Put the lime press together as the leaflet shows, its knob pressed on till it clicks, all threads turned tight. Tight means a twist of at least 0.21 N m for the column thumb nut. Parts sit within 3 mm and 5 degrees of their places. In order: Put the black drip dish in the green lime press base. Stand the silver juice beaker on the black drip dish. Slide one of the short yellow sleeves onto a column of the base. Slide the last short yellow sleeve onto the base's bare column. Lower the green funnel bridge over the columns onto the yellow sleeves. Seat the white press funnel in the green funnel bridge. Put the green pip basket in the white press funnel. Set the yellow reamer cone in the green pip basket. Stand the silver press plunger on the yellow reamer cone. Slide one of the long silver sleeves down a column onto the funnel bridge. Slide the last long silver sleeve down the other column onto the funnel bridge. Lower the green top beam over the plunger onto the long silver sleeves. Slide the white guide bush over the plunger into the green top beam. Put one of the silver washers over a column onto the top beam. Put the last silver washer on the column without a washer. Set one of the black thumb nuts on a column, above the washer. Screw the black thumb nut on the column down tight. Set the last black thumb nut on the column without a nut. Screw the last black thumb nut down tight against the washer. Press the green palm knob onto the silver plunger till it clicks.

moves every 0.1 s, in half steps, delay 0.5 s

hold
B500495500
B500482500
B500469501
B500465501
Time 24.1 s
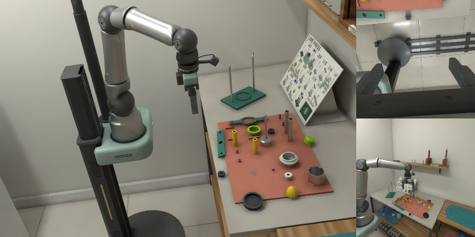C532 R488672550500600500506500400110e421608611

B500473501
B500488500
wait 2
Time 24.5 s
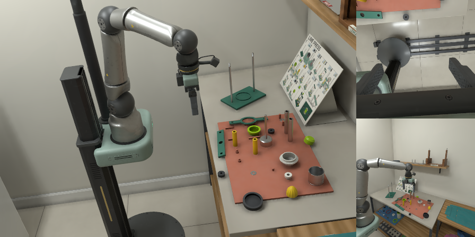C532 R488672545500600500506500400110e421608608

hold
hold
hold
R518528493500510500484
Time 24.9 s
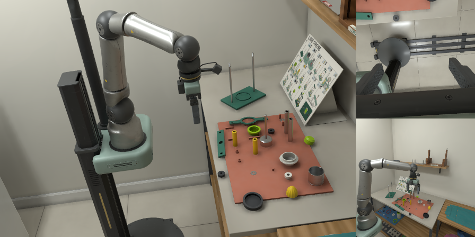C532 R489673535500600500506500400110e422608596

R535558484500524500500
R552588474500544500500
R560604470498560500500
R564610468498570500500
R564610470498578498500
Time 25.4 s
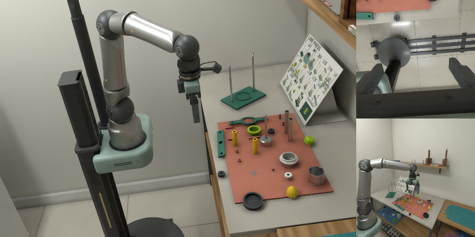C532 R489672536500600500506500400110e422608597

R562608470498580498500
R560608470498580498500
R562608468498580498500
R564608468498580496500
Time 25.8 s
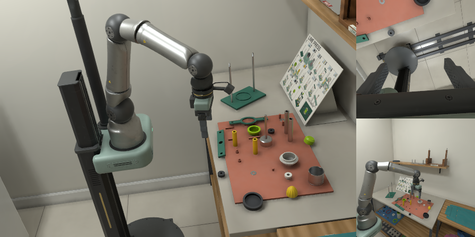C532 R499690531499600500475500403094e433611589

R564612466498572496500
R560608468498562498500
R550586475498546498500
R537560481498528498500
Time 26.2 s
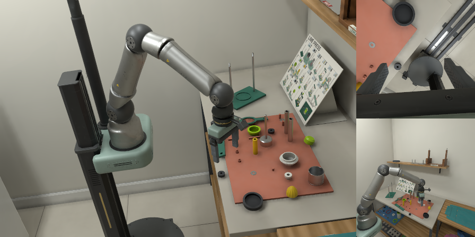C532 R513714524499600499425499434094e450620580

R519530489
R506510496500502498500
hold
hold
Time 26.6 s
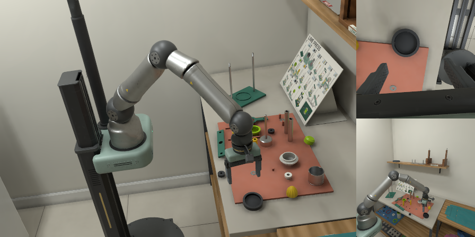C532 R526738517499600499401499483094e469636573

R500526502500504500500
R500550504500506500500
R502558504500506500500
R500548504500504500500
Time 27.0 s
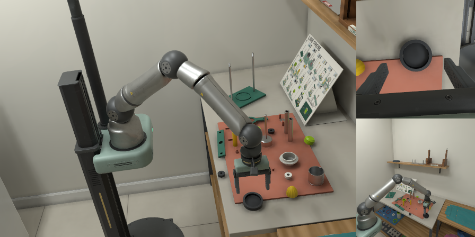C532 R531746515500600498400500495094e475643571

R498536502
R500524502
R500512500
hold
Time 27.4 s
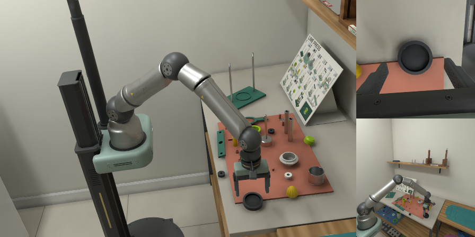C532 R531752515500600498400500498094e476645570

hold
hold
R500500500500500500460
R500500500500500500460
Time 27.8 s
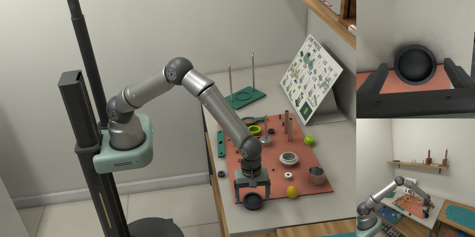C532 R531760516500600498400500500094e479649569

R500500500500500500460
R500500500500500500490
R500484502500500500490
R500458506500500500490
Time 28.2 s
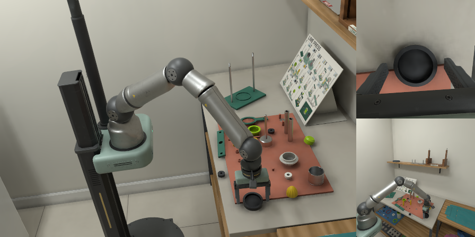C532 R531761516500600498400500500093e479649569

R504432524498498500500
R511420549498496500500
R517416577498494500500
R518422593498494500500
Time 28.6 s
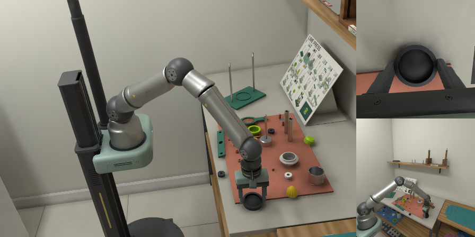C532 R531761516500600498400500500070e479649569

R521428603498492498500
R523434609498492498500
R524438613498492500500
R524444615498490500500
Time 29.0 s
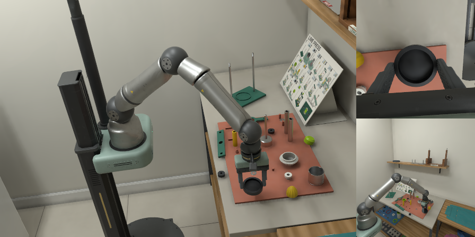C532 R533745524500600497400500498070e475641575

R526452617498490498500
R528458618498488498500
R532464620498488500500
R534472622498488500500
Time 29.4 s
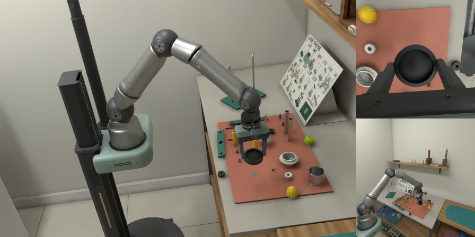C532 R537730547502600495400502492070e469630590

R535478624498488498500
R534482622496488498500
R537490624496488498500
R539496624496488498500
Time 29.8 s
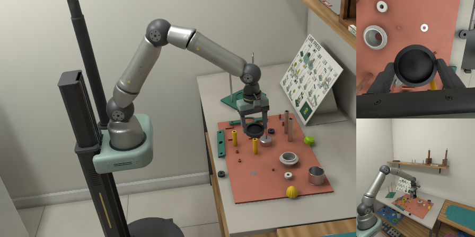C532 R543719573503600493401502483070e464624602

R538502622496488498500
R539506624498488498500
R537510624496488498500
R535514624496488498500
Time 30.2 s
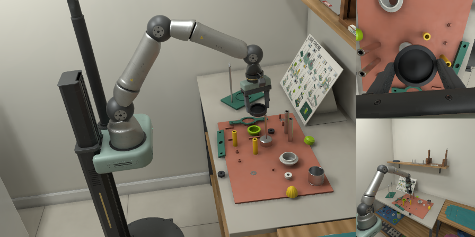C532 R551715600505599491403502474070e464624613

R529518624496488498500
R523524625498490498500
R515532625498490498500
R506538622496488498500
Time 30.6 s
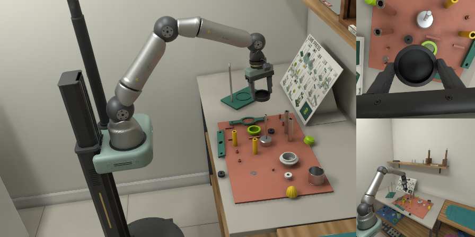C532 R559715627506599489406502466070e469629624

R494548619496490500500
R480556612498490500500
R465566603498490498500
R452572593498492498500
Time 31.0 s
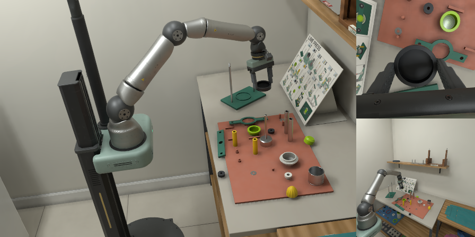C532 R565720655508599486409502458070e475639636

R446576586498494500500
R447574580498494500500e487528543
R454566565498494500500
R469552544
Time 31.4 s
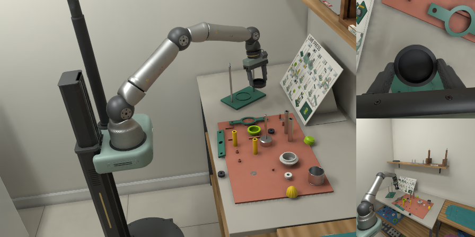C532 R563731680510598484413501451070e478651650

R484534525500498500500
R495514510
hold
hold
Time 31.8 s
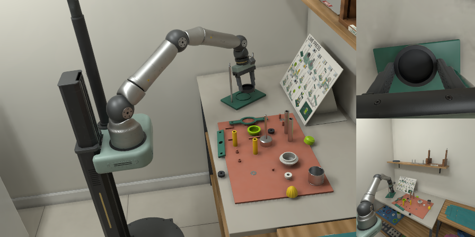C532 R551748699511598483416500446070e475657661

hold
R498504500
R498508502
R498510504
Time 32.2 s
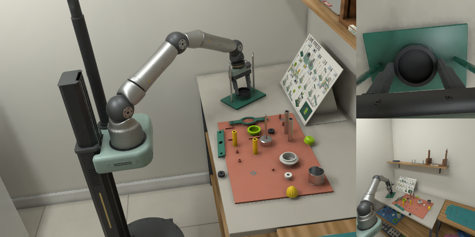C532 R548754703511598482416500445070e474661665

R498510504
R498512502
R500512500
R500512500502500500500
R500512500
